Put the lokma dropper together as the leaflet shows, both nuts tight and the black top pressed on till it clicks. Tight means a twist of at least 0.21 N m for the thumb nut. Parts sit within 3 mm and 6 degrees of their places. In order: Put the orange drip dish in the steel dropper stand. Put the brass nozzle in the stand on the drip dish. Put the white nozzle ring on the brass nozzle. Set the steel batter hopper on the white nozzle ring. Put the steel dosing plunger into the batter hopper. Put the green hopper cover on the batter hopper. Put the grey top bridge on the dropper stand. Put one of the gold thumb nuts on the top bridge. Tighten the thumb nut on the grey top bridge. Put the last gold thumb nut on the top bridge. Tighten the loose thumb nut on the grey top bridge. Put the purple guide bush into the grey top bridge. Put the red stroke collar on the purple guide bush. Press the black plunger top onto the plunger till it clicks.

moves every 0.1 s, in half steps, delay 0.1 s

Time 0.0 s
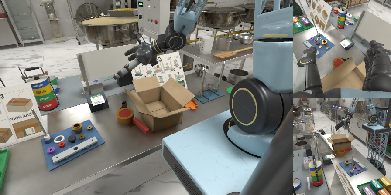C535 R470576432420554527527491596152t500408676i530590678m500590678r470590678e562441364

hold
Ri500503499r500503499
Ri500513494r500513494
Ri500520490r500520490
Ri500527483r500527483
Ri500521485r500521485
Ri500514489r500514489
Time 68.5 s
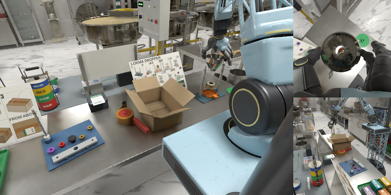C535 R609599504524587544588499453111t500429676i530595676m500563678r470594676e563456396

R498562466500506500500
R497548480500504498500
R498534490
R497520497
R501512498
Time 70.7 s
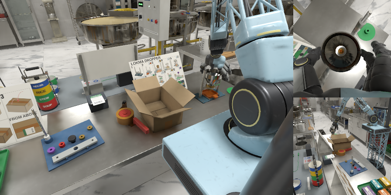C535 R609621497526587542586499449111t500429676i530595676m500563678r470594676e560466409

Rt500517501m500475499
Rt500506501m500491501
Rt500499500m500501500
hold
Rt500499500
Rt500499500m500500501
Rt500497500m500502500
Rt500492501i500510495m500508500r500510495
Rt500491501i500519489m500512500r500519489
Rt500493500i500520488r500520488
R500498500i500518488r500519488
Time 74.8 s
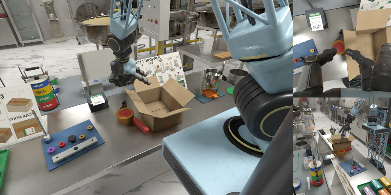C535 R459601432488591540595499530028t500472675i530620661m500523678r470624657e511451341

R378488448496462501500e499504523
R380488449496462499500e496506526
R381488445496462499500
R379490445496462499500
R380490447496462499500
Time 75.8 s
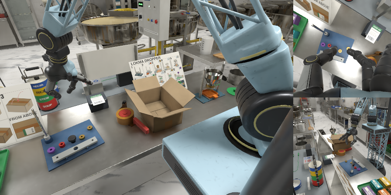C535 R393595403471594520554499584030t500472676i530624657m500525678r470624657e497462352

R396492455498466499500
R418498467498474499500
R441508479498482500500e471532526
R465516492498490500500
R483518498
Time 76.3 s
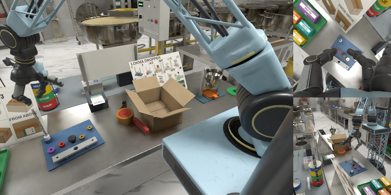C535 R371595393470595511532500595030t500472676i530624657m500525678r470624657e487472357

R492516500
R496512501
R499506504
R500502502500500502500
R502500500
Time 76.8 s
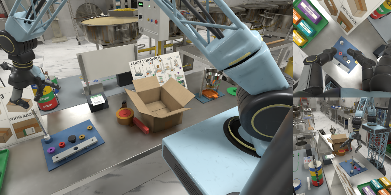C535 R369598394470595510531500595030t500472676i530624657m500525678r470624657e485474358

hold
hold
R494516501
R490532500
R488540501
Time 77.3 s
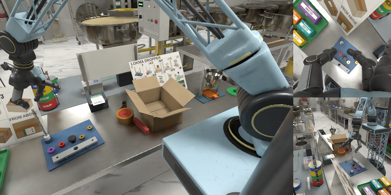C535 R368601394469595510531500595030t500472676i530624657m500525678r470624657e484476358

R490536502
R490530502500500500500
R490528502
R490530502
R493528504
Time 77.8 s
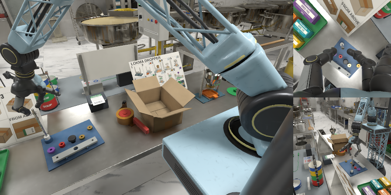C535 R365610394469595510531500595030t500472676i530624657m500525678r470624657e479481360

R493528504
R492524502
R496514501
R500504500
hold
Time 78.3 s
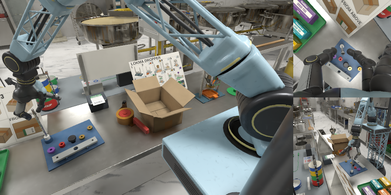C535 R363616395469595510531500595030t500472676i530624657m500525678r470624657e476485360

Rt500502500m500499500
Rt500505500m500495500
Rt500505500
Rt500505500m500495500
Rt500505500m500495500
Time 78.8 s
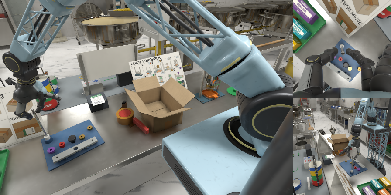C535 R363616395469595510531500595020t500477676i530624657m500520678r470624657e476485360

Rt500505500m500495500
Rt500505500m500495500
Rt500505500m500495500
Rt500505500m500495500
Rt500505500m500495500
Rt500502499m500496498
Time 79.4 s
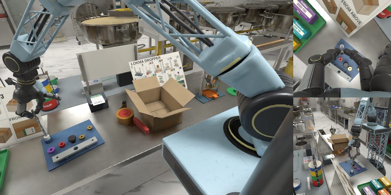C535 R363616395469595510531500595007t500483676i530624657m500514679r470624657e476485360

Rt500506497i500497502m500489495r500495505
Rt500510495i500493506m500483492r500493506
Rt500511495i500493506m500483492r500493506
R500496500t500511495i500492506m500483492r500492506
R500484500i500492506r500492506
R500472500i500492506r500492506
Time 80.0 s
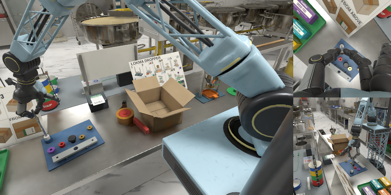C535 R363615395469595510531500595004t500485675i530615665m500512678r470615665e476484360

R502466500i500492505r500492505
R502470500i500492505r500492505
R500476500
R500482500i500494504r500494503
R500488502
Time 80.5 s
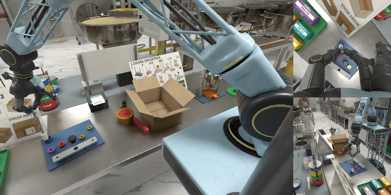C535 R363608395469595510531500595004t500485675i530604672m500512678r470604672e479481359

R502492501t500510496i500497502r500496502
R502494500i500500499r500495502
hold
Ri500500499r500496502
Ri500496502
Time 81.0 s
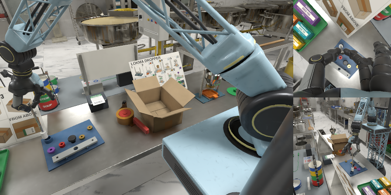C535 R363607395469595510531500595004t500485675i530601673m500512678r470596675e479481359

Ri500494503r500498501
hold
R502496501
R512486505
R525472510
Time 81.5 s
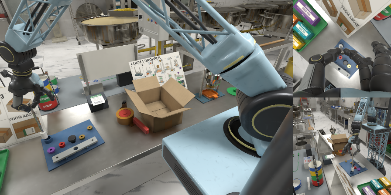C535 R363606395469595510531500595004t500485675i530595676m500512678r470594677e480480359

R550460521500502500500
R576454531500504500500
R594446541500514500500
R604438545500526500500
R606434544500530498500e576436483
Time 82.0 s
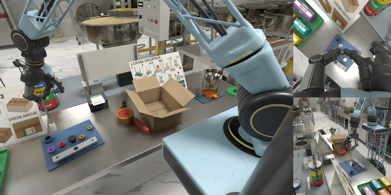C535 R379597401469594512536500593004t500485675i530595676m500512678r470594677e491469359

R606434544500532498500
R607434548500532498500
R606434546500532498500
R605438550500532498500
R606444556500532498500
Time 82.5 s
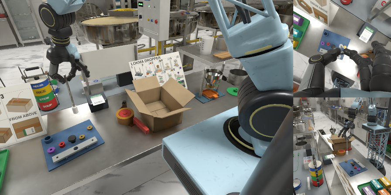C535 R410578414474594521563501578004t500485675i530595676m500512678r470594677e516450352

R606450563499532496500
R607454566499532496500
R604462573500534498500
R603470578500536498500
R601476582500536498500
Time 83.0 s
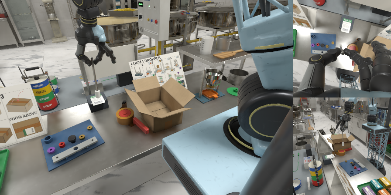C535 R439566432481595527583501555004t500485675i530595676m500512678r470594677e530444349

R599484585501534498500
R598490589501534498500
R595494592501534498500
R593498594500534500500
R593500593500532500500
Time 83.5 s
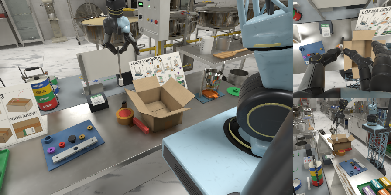C535 R465563455491595531596500526004t500485675i530595676m500512678r470594677e534443353

R598498589501532498500
R601498584501534498500
R604500579502536500500
R609500574502534500500
R613498567502532500500
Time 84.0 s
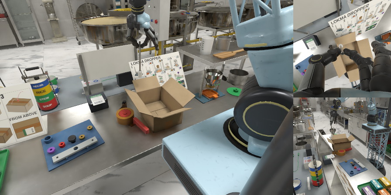C535 R493563477501595532600500495004t500485675i530595676m500512678r470594677e534446361

R616498560500530500500
R620498553500518498500
R624498546
R629498538
R629498532502500500500
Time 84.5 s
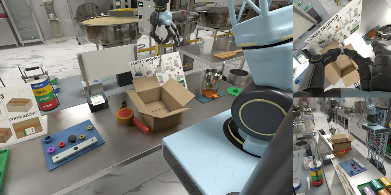C535 R525563491507595531598500478004t500485675i530595676m500512678r470594677e540446368

R629500524
R630498518
R631498513
R632498509
R633500506
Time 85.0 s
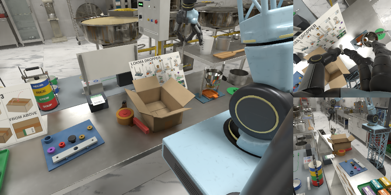C535 R560563496507595532598500479004t500485675i530595676m500512678r470594677e551445372

R631498505
R623498507
R613498507e542504519
R598500505
R581504503
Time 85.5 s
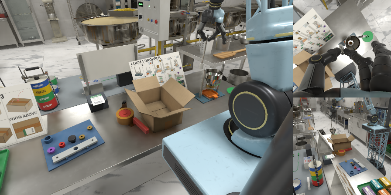C535 R593563498507595531598500479004t500485675i530595676m500512678r470594677e562446376

R552518502
R529534501
R523558501
R529572499
R527570500
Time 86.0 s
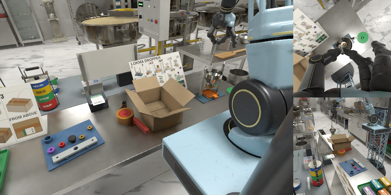C535 R604570498507595531598500479004t500485675i530595676m500512678r470594677e565448381

R518554498
R507536496
R503524497
R502516500
R500510500
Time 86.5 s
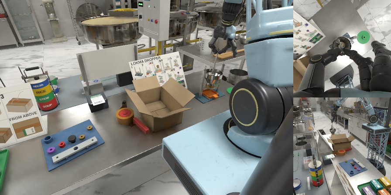C535 R609585498507595531598500479004t500485675i530595676m500512678r470594677e568452389

hold
hold
hold
hold
hold
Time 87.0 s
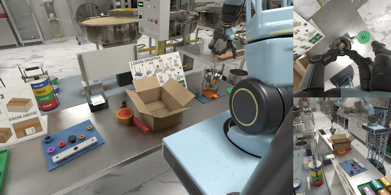C535 R608586498507595532598500479004t500485675i530595676m500512678r470594677e568452389

hold
hold
hold
hold
R502502500
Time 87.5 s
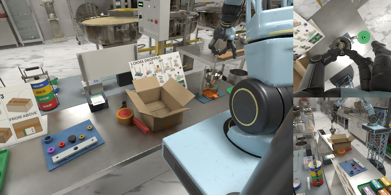C535 R608586498507595532598500479004t500485675i530595676m500512678r470594677e568452389

R504506499
R506508499
R504506499
R503506497
R503506497
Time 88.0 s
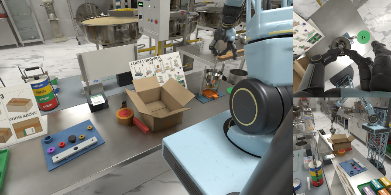C535 R609587498507595532598500478004t500485675i530595676m500512678r470594677e568453390

R504506499
R504506499
R502508500
R500508500
R500508500
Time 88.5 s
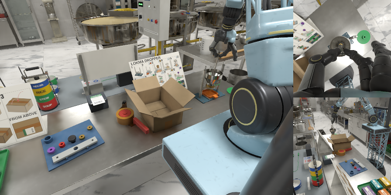C535 R610589497507595532598500479004t500485675i530595676m500512678r470594677e569453391

R500508498
R501506498
R502506500
hold
hold
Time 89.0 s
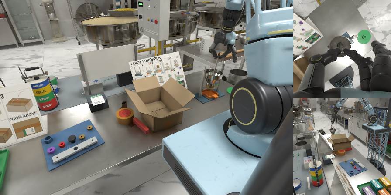C535 R610592497507595532598500478004t500485675i530595676m500512678r470594677e569454392

hold
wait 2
R496508499
R492520500
R490528500
R492532500
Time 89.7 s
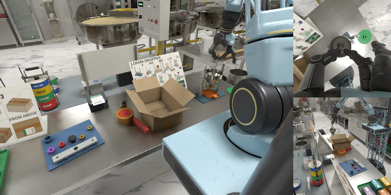C535 R609595498507595532598500479004t500485675i530595676m500512678r470594677e569455394

R494534499
R494532499
R496524499
R498514500
R500506500
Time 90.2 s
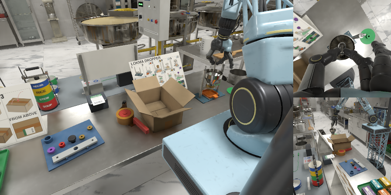C535 R608602498507595532598500478004t500485675i530595676m500512678r470594677e570458398

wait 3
Rt500508497m500486494
Rt500503499m500495498
Rt500499500m500501500
hold
Rt500499500
Rt500499500m500500499
Rt500497500m500503500
Rt500492500i500510495m500508500r500510495
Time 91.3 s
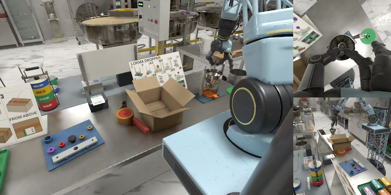C535 R608603498507595532598500479009t500483676i530595676m500515678r470594677e570458398

Rt500491500i500517491m500510500r500517491
Ri500522486m500507500r500517490
Ri500518487r500516489
Rr500514489
R500498500i500507494r500511491
